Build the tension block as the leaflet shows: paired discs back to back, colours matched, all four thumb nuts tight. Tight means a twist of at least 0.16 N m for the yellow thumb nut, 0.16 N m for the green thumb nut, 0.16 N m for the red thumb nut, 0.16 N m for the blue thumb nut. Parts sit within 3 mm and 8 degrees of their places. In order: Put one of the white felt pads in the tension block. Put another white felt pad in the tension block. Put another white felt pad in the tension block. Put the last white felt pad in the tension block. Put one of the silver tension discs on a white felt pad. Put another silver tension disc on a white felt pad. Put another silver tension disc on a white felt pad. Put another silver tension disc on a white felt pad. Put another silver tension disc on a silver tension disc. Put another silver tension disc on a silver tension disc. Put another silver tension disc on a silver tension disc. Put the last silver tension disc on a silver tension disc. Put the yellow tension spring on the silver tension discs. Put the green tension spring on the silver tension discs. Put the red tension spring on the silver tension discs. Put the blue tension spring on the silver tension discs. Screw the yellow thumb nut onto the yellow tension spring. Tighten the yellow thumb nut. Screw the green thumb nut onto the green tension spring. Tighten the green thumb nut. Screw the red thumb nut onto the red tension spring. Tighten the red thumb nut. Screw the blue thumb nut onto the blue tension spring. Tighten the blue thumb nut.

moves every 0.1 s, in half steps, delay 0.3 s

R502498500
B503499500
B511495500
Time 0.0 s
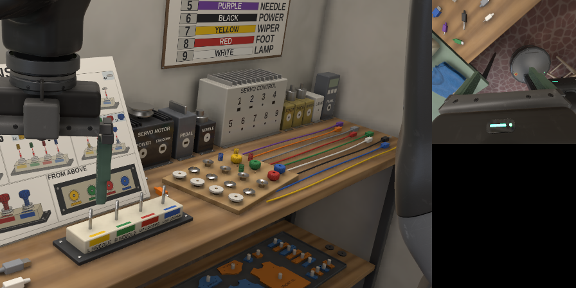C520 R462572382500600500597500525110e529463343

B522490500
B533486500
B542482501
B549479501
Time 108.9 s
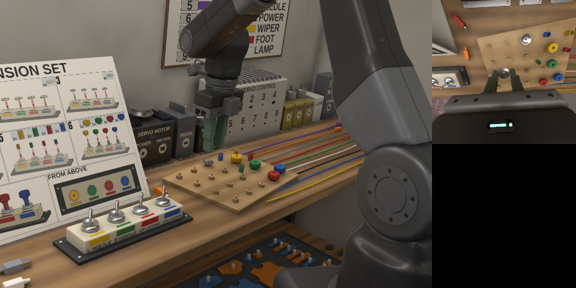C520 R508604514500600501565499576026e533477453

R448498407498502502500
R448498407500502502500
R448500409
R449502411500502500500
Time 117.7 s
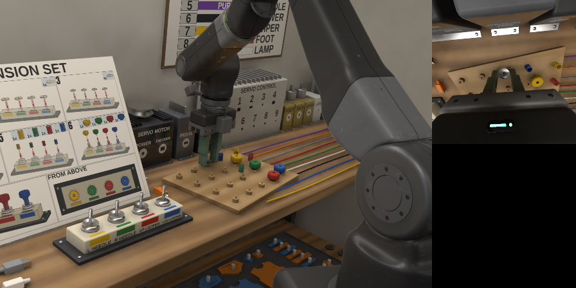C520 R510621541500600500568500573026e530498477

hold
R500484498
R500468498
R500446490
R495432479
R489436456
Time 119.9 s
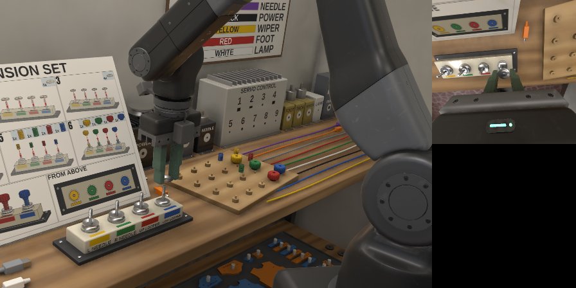C520 R489607477500600500568500573026e525474435

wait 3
R500498500
R500500500
R502506500
R502510498
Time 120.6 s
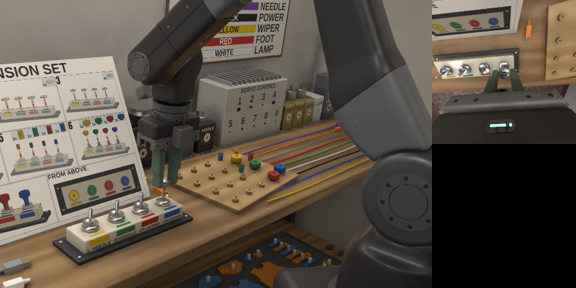C520 R489607476500600500568500573026e525474435

R502510498
R502510500
R502510500
R502510498
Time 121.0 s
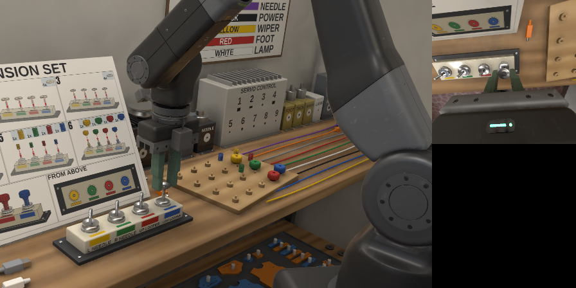C520 R489609476500600500568500573026e523475436

R502510498
R502510498
R502508500
R502508500
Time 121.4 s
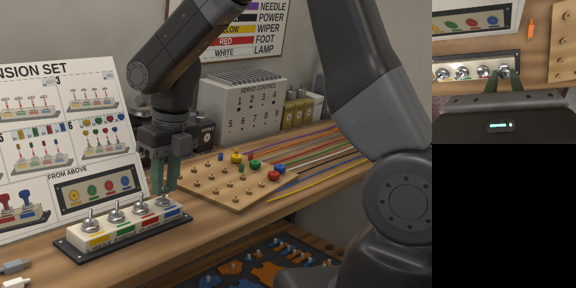C520 R489612476500600500568500573026e522476437

R502510500
R502510498
R502508498500500500511
hold
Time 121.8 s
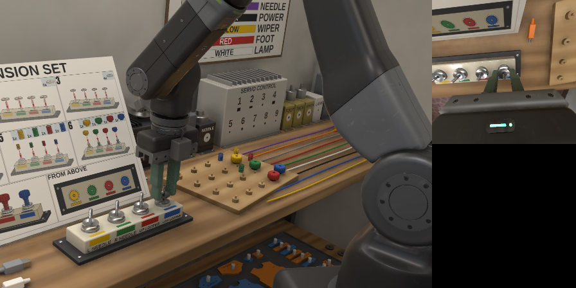C520 R489614477500600500568500573026e520478438

hold
hold
hold
hold
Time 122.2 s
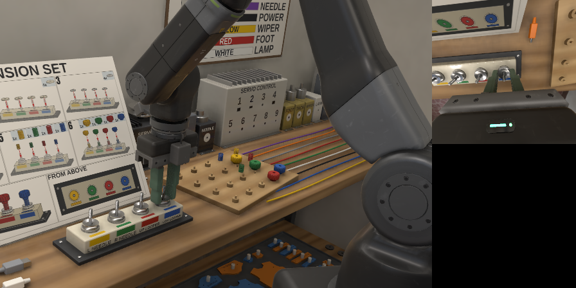C520 R489616476500600500568500573037e519478438

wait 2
R502486500
R502470500
R502456500
R506446503500500500486
R513452522
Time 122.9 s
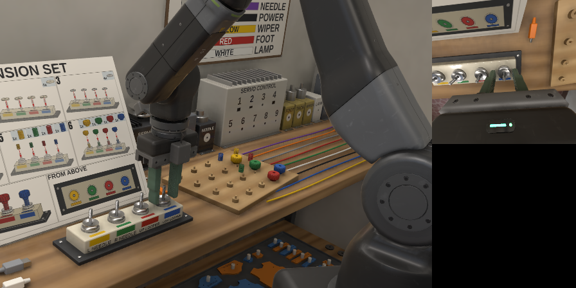C520 R489614477500600500568500573037e521477437

R521466544
R532480568
R537488583
R542494590
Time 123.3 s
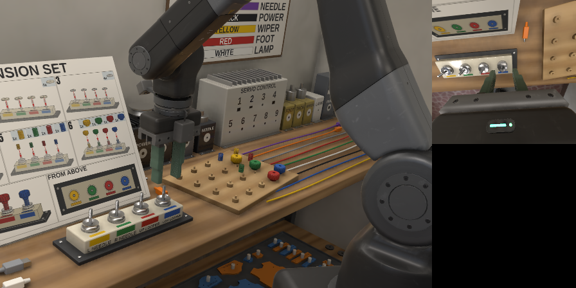C520 R491603482500600500568500573037e528473436

R544498592502500500500
R542500594
R542498592
R542498592
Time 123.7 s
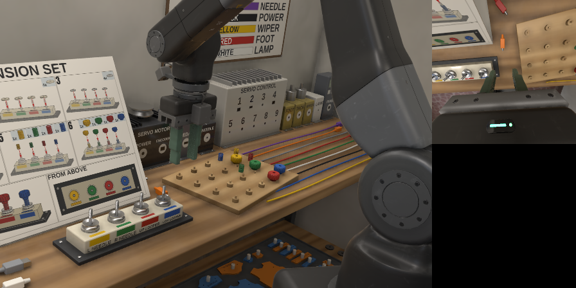C520 R499601498500600500568500573023e532475446

R542498592
R542500592
R542500590
R542498590
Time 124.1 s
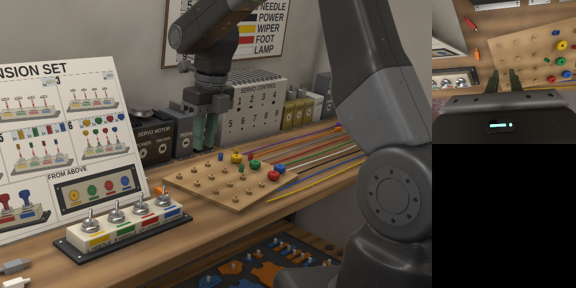C520 R508601519500600500568500573023e535480458

R542498592
R542500592
R540504589
R536518581
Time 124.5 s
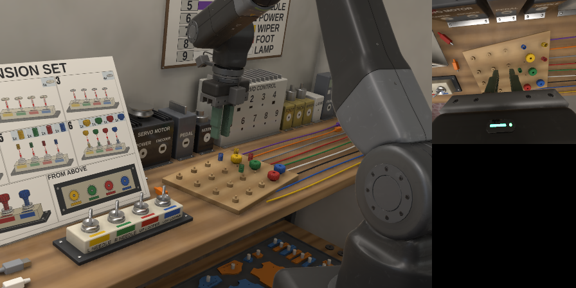C520 R518602542500600500568500573023e538488471

R530536566
R521550544
R512552524
R504542511
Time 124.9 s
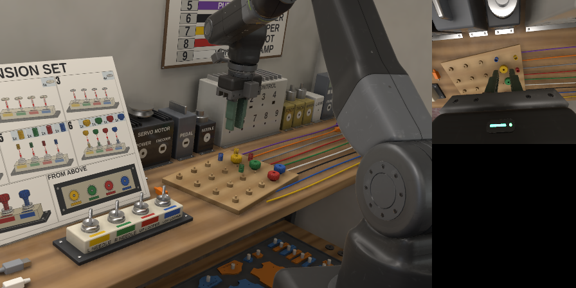C520 R525605559500600500568500573023e541499483

R500528502
R500514498
hold
hold
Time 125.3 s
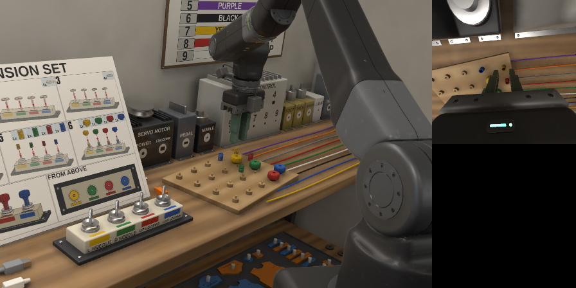C520 R528616564500600500568500573023e541505488

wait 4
R498498498
hold
hold
hold
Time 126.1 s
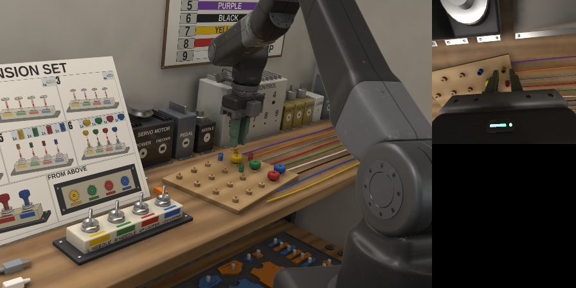C520 R528616564500600500568500573023e540505488

hold
R501502496
R501506496
R501508496
R500510498
R500510498
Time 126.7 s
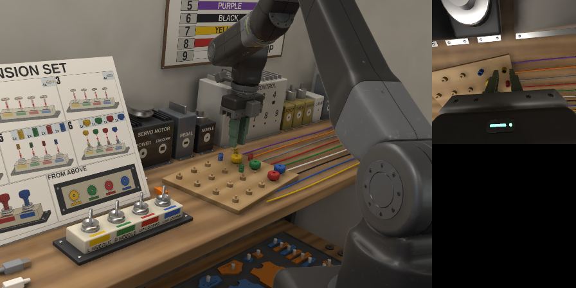C520 R527617564500600500568500573023e540506488

R500510498
R500510498
R500510498
hold
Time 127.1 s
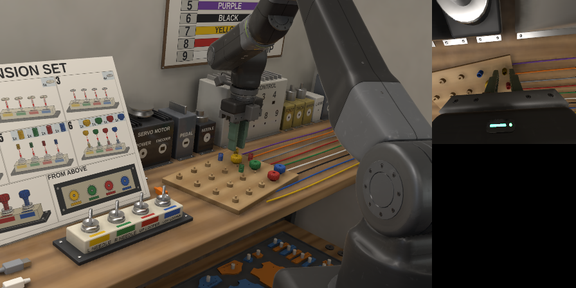C520 R527619564500600500568500573023e540507489

hold
R502498498500500500483
hold
hold
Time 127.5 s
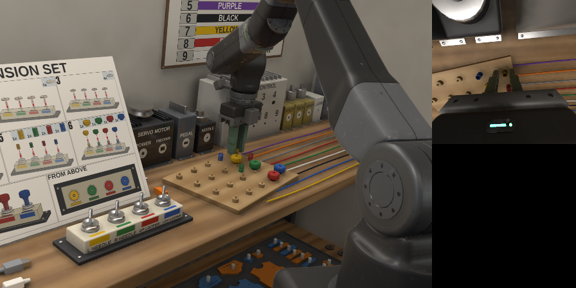C520 R527621563500600500568500573023e540508489

hold
hold
hold
hold
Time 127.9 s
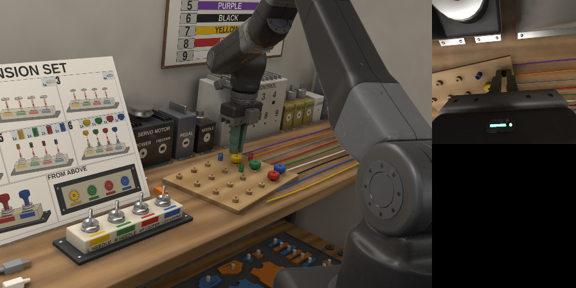C520 R527621563500600500568500573011e540508489

hold
R500484498
R500468498
R497446493
R492430485
R483428465
R474442447
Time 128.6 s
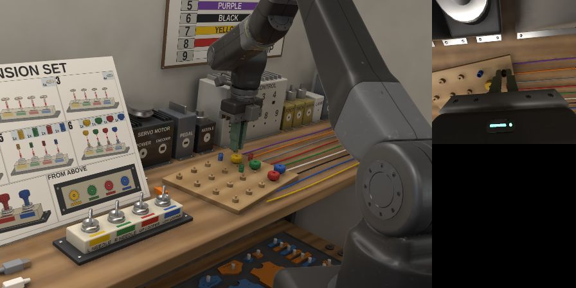C520 R527616563500600500568500573011e540504487

R461464429
R453482414
R450492407
R450496407
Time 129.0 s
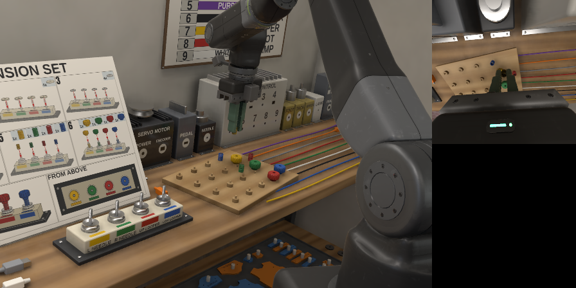C520 R522603555500600501568499573011e539493476

R450500407
R452500407
R452498407
R450498407
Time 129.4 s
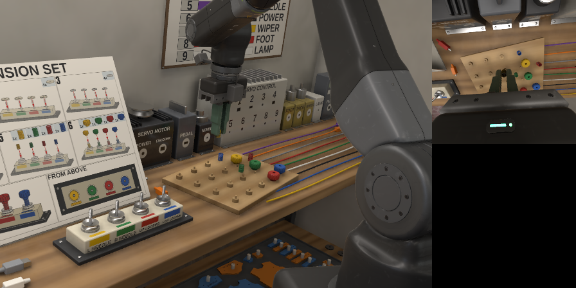C520 R510602532500600501568499573011e534484464

R450498407
R450498407
R452500407
R452498407
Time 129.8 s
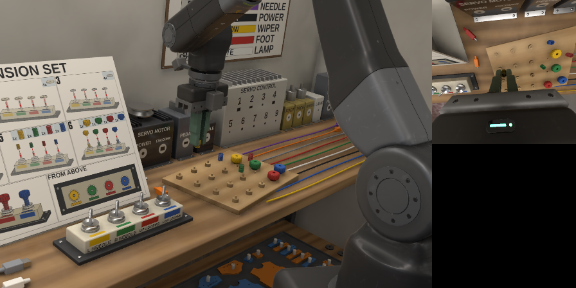C520 R499602514500600501568499573011e530479452

R452498407
R452498407
R452500407
R452498407
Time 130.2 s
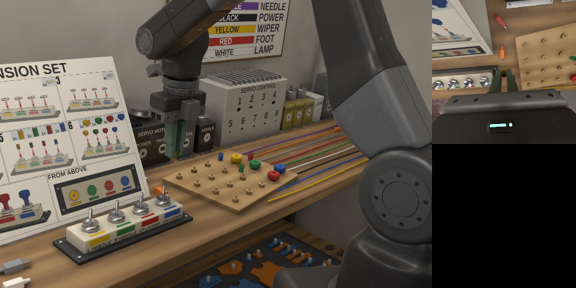C520 R488602494500600501568499573011e526476441

R450498409
R452498409
R452500409
R453500412
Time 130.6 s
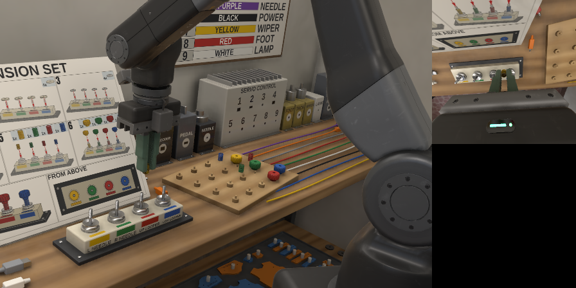C520 R477602474500600501568499573011e522474430

R460506423
R469510438
R480514460
R491516480
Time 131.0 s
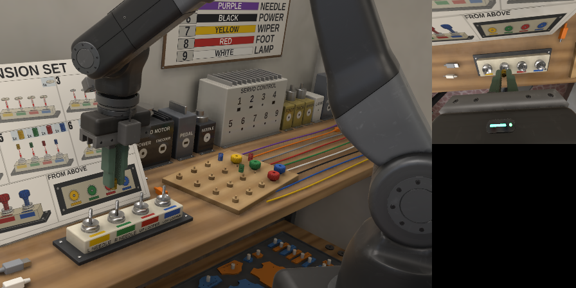C520 R465602452500600501568499573011e517474420

R497510491
hold
hold
hold
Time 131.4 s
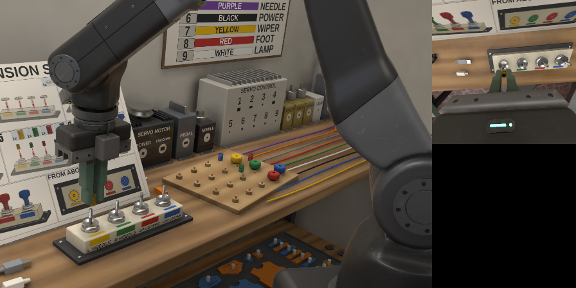C520 R462605447500600500568500573011e514476418

hold
hold
hold
R504500503
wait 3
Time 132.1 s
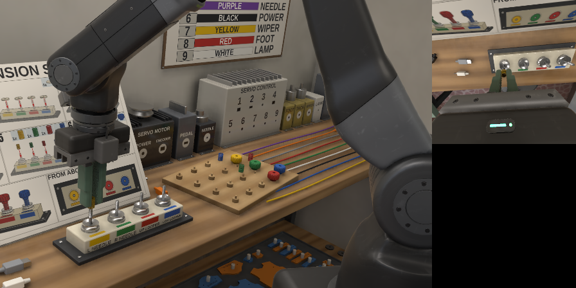C520 R462605447500600500568500573011e514476418

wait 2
R500502500
R500506500
R502508500
R502510500
R502510500
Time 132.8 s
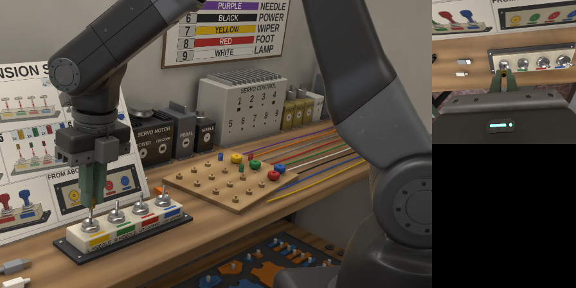C520 R462606447500600500568500573011e514476418

R502510500
R502510498
R502510498
R502510500
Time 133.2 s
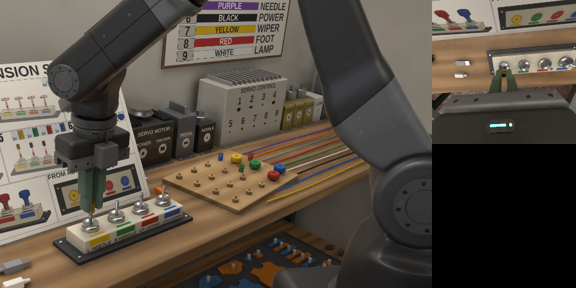C520 R462609447500600500568500573011e512478418

R502510500
R502510500
R500510500
R500508500500500500512
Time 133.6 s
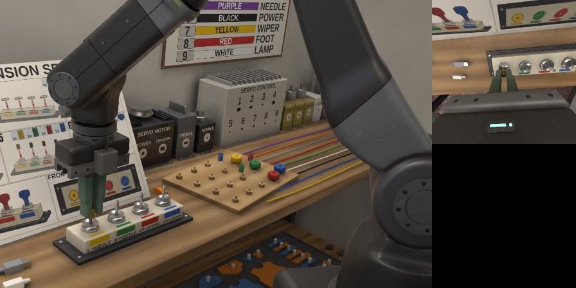C520 R462611447500600500568500573011e510479419

R502504500
hold
hold
hold
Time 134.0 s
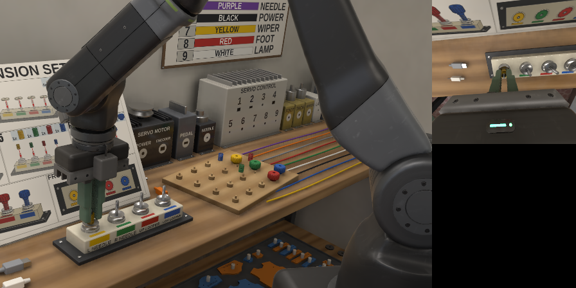C520 R461613447500600500568500573011e509480419

hold
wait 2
R502486498
R502470500
R504456503
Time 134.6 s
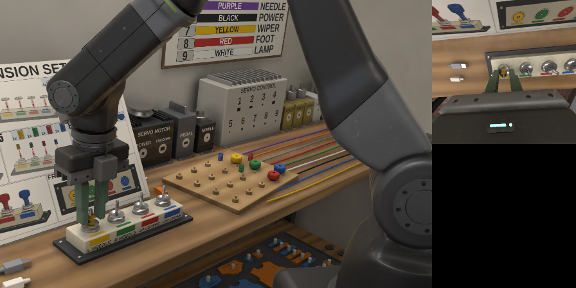C520 R462613447500600500568500573023e509480419

R509452509
R524460528
R539472549
R552486569
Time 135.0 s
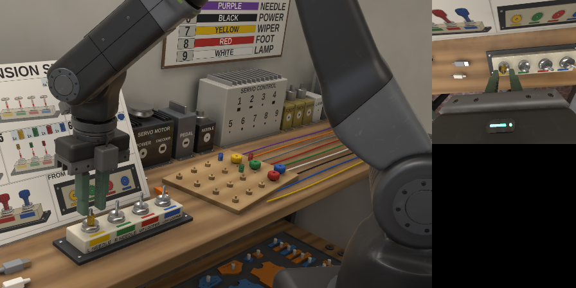C520 R462606447500600500568500573023e515476418

R560494580
R563498585
R566498583
R566498583
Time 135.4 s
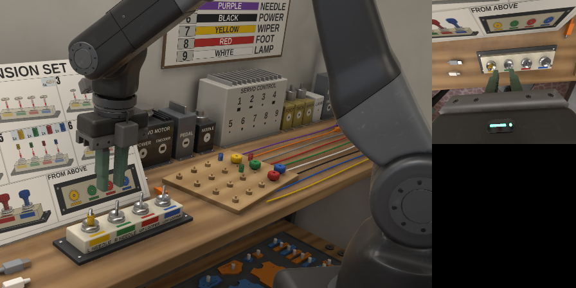C520 R471601460500600500568500573023e522473425

R563498585
R563498585
R564498583
R566498583
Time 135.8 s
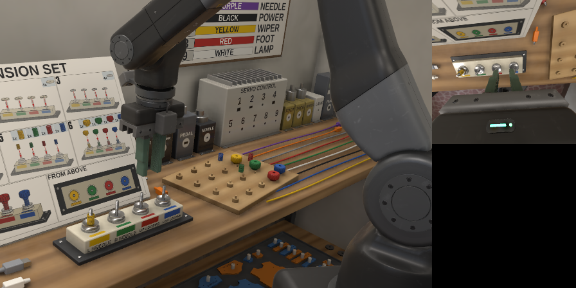C520 R485601478500600500568500573023e527473435

R563500585
R563500585
R564498583
R564498583
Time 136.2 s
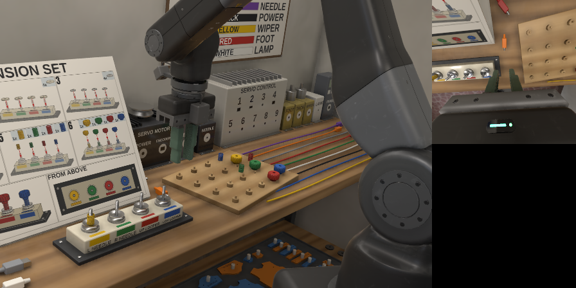C520 R501601499500600500568500573023e532474445

R564500583
R564500583
R564504581
R557518574
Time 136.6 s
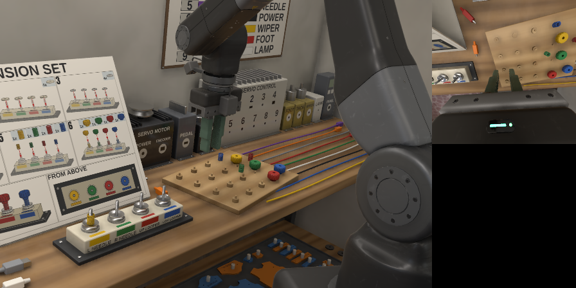C520 R513601516500600500568500573023e538478456

R549534562
R534550542
R519556523
R507546509
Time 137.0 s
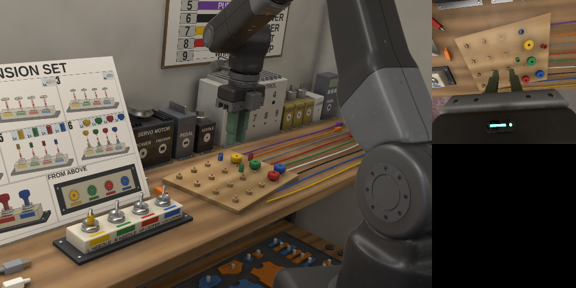C520 R526604533500600500568500573023e542484468

R502530502
R502514498
hold
hold
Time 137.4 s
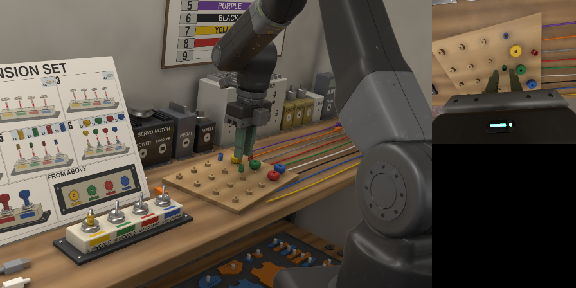C520 R530615538500600500568500573023e541490475

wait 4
R498498498
hold
hold
hold
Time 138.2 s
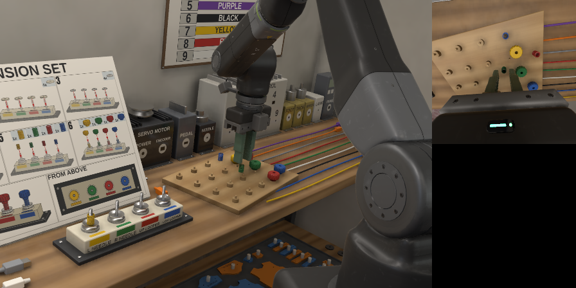C520 R530616538500600500568500573023e541490475

R503502496
R503504496
R500508498
R500510498
R500510498
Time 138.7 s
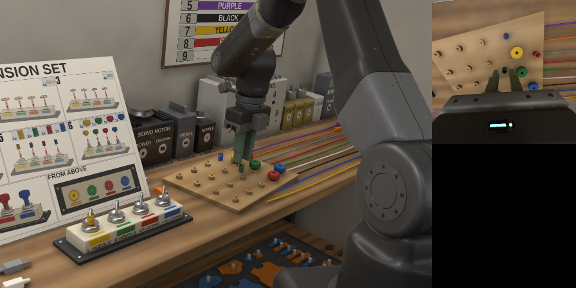C520 R530617538500600500568500573023e541490475

R502508498
R502510498
R500510498
R500508498
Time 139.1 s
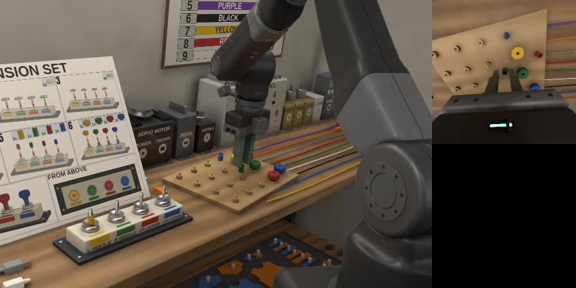C520 R530619538500600500568500573023e540492476

R500504498
hold
R500498498500500500483
hold
